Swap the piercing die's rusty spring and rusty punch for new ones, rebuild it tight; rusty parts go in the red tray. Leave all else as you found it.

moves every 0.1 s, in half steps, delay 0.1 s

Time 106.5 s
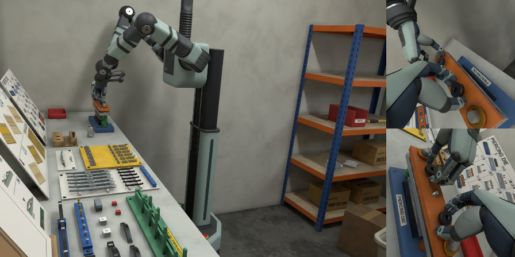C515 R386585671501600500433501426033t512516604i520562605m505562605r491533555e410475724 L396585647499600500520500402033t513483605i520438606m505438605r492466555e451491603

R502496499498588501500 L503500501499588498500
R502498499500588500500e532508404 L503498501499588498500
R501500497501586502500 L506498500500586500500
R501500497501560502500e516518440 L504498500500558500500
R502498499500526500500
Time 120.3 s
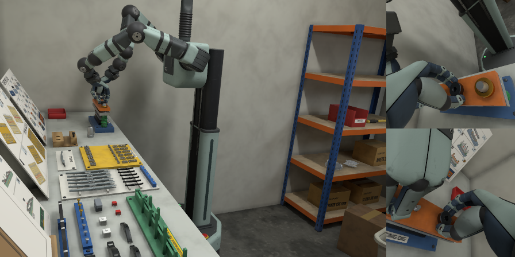C515 R386584671500600500400500493024t513520604i520557605m505557606r492533555e418476703 L397584647500600500447500415024t513479605i520443605m505443606r492466555e442499615

Rt500502500i500499500m500499499 L502500499t501492498i499502499m500504498r500500499
Rt500508499i500498499m500497498r500501499 Lt501491498i499503499r500500497
Rt501512498i499496498m500495498r500500497 Lt500492498i499504499
Rt500509499i499496499 Li500505499m500505499
R502498499500482500500i499495499r500500498 L503498501500482500500t500492498r500500498
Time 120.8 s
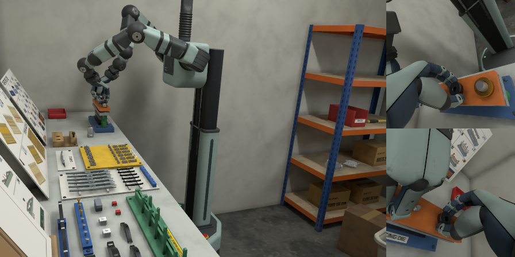C515 R386584671500600500400500493022t513521604i520555605m505556605r492534553e418476703 L397584647500600500447500415022t513477604i520443605m505443605r492466553e442499615

R503500501500444500500r500500498e478492549 L503498501500444500500r500500498
R503500503500416500500t500508498r500500498e482482565 L502498499501416502500t501491498i499505499m500505498r500500498
R503498503501412502500t500509498m500495499r500500498e483486567 L502498499501410502500r500500498
R503498503501414502500t500510497m500494498r500500498 L502498499500412500500t502491498m500506498r500500498
R503500501500410500500t500512497i500493498m500493498r500500498 L500498500502412499500t502490498r500499498
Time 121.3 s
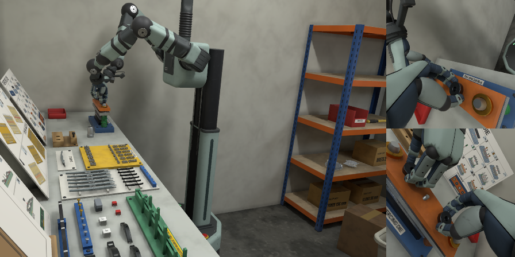C515 R386584671500600501427500432022t513521604i519555605m506556605r492534550e413473719 L397584647500600499513499401021t512477604i520443605m506443605r492466549e450492603

R501500502499404498500t500511497r500501498 L501498502500406500500t502489497i499506498r500499498
R503500503500398500500 L501498502500400500500m499507498
R503500503500394500500i499494498 L502498499501394502500t502488497m499506498r500499499e515482499
R503500501500392500500 L502498499501392502500i499505499
R503500501500396500500r500501499 L502498499501396502500e483482545
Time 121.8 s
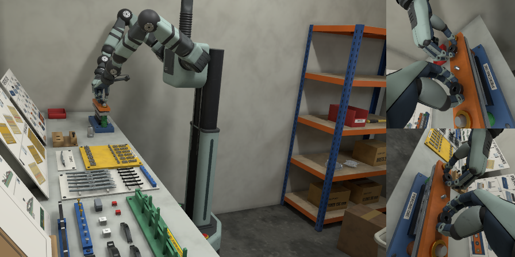C515 R386584671500600500503500400021t513521604i520555605m506555605r492535548e406479732 L397584647500600500583499444021t512477604i520444605m505444605r492465547e456487599

R503500503500402500500 L500498500500402500500
R503500501500404500500 L500500500500404500500e462498579
R503500501501404502500 L500500500500404500500
R503500501503400501500 L500500500501398502500
R503500501502396499500 L502500499500392500500
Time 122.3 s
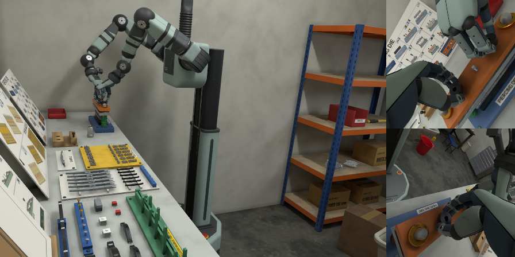C515 R386584671500600499582500442021t513521604i520555605m506555605r492536547e402488721 L397584647500600500595500531021t513477604i520444605m505444605r492464547e449484618

R504498500502424499500 L502498499500420500500
R504496500500466500500 L502496499500464500500
Ri499496499
R504494500t500508498i499497499m499495498 L502494499
hold
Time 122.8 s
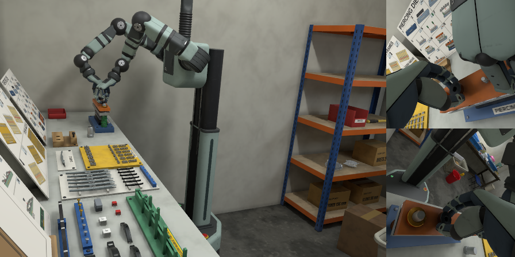C515 R386584671500600499599500484022t513521604i520554605m506555605r492536547e402493710 L397584647500600500571500570021t513478604i520444605m505444605r492464547e444487633

hold
hold
R503478501 L507484491
R500458504500504500500 L516472479
R499464509500524500500 L528476451500498500500e517480450
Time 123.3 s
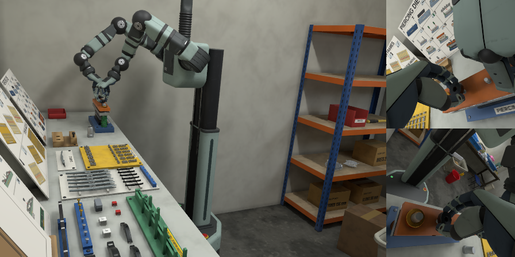C515 R386581672500600499599500483022t513520604i520555605m505555605r492536547e403491711 L397581646500600500571500570021t513478604i520444605m505444605r492464547e445486633

R499480509500546500500 L541488424500496500500e521484432
R498490507500566500500 L549502410500496500500e523490427
R498494507500580500500 L548518413500496500500e520502430
R498496507500586500500 L540540427500496500500t500488496i499506498r500499500
R499496509500588500500t500511497m500495498 L533560442500496500500
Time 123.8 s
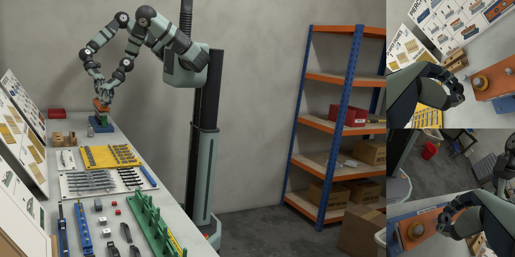C515 R385577674500600500575500434022t513520604i520555605m505555605r492536547e404484723 L407582626500600500569500572021t513478604i520444605m505444605r492464547e451482616

R497498510500588500500t500512497i500496499m500494498 L524570461
R497498510500586500500t500513497i500495499 L513572473498498501500
R495500510500586500500t500512497 L509572484
R496500512498586501500m500493497 L508572488
R498500511498586501500 L506570493
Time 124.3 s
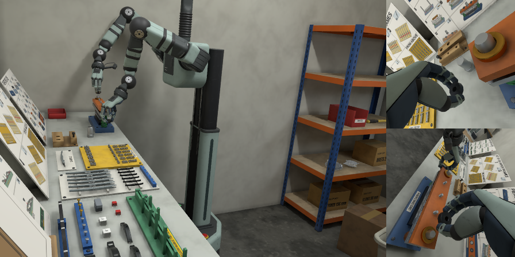C515 R383577677501600500502500400021t512521604i520555605m505555605r492536547e409476736 L412601617500600500568500573021t513477604i520444605m505444605r492464547e446494610

R496500512500586500500 L505564496
R489504521501586502500 L504548499e487550494
R481510535501588502500 L504532499e493534494
R471522558500586500500 L502514499
R462534575498584501500
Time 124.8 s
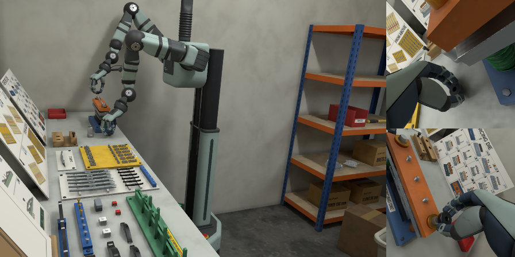C515 R380579683500600500429500430021t512521604i520554605m505555605r492536547e414470734 L412615616500600500568500573021t513477604i520444605m505444605r492464547e441508610

R465546569498574501500
R473554551500562500500
R481558535500540500500 L502500499
R489558521501518502500
R494564517
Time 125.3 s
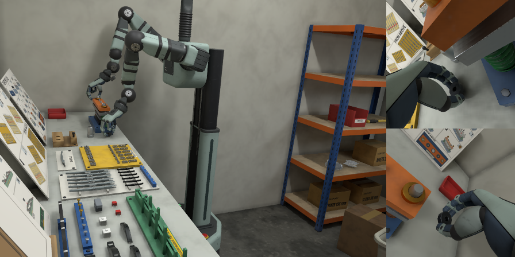C515 R372595699500600500403500477021t512521604i520554605m505555605r492536547e407479723 L412615616500600500568500573021t513477604i520444605m505444605r492464547e441508610

R495572515500502500500t502512497
R497574510
R498570507 L503498501
R501552502
R503532501
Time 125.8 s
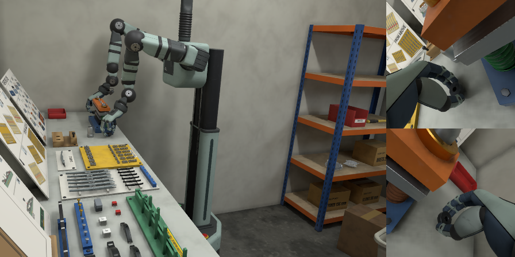C515 R370612701501600500402501478021t513521604i520554605m505555605r492536547e399493720 L412615616500600500568500574021t513477604i520444605m505444605r492464547e441508610

R504514500t500510498i499496499m500494498
Rt500508498i499497499m500495498
hold
Rt500509498
hold
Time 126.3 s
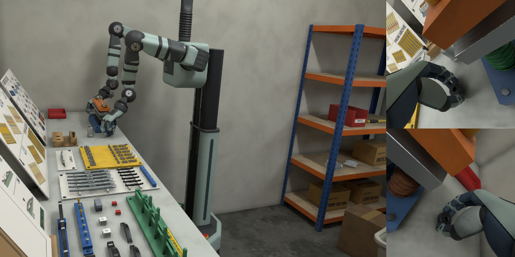C515 R371615701500600500402500478022t513521604i520555605m506555605r492536547e397498720 L412615616500600500568501573021t513477604i520444605m505444605r492464547e441508610

R502498499
hold
R502496499
hold
R502498499
L503498501
hold
R502500499 L503500501
R502504499 L502504499
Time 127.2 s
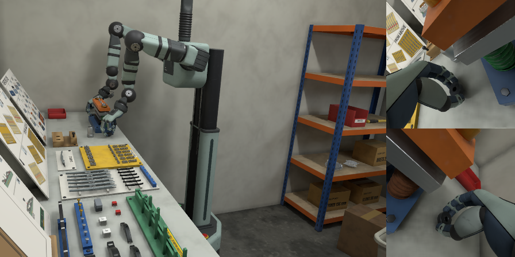C515 R370615701500600500402500478022t513521604i520555605m506555605r492536547e397498720 L412615617500600500568500573021t513477604i520444605m505444605r492464547e441508610

R504508499 L502510499
R504510499 L502510499
R502496499 L502498499
L503496501
hold
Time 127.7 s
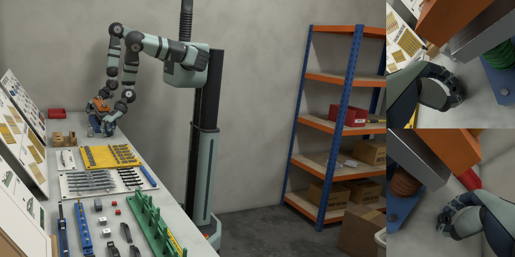C515 R370616701500600500402500478022t513521604i520555605m506555605r492536547e397499719 L412616616500600500568501573021t512478604i520444605m505444605r492464547e441509611

hold
hold
hold
R503500501t500507499i500498500m500496499 L503500501t500491498i499504499m501504498
Rt500502500i500499500m500499500 L502502499t500497500i500502500m500501500
